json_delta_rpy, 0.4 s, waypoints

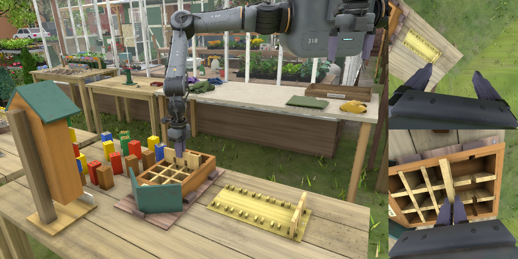R 207 -612 134, 0 0 -100, -87 50 0, 10. L 318 -40 527, 0 0 -100, 0 100 0, 94. Base. Camera 1220 -489 657, -92 -5 -38, -4 100 -5

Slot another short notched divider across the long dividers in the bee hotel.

{"right": {"position": {"x": 0.1, "y": -0.1, "z": -22.0}, "rotation": {"roll": -0.2, "pitch": -0.2, "yaw": 0.0}, "grip": 0.00}, "left": {"position": {"x": 0.2, "y": 0.2, "z": 0.5}}, "base": {"forward": 0.0, "left": 0.3, "turn_left": 0.0}}
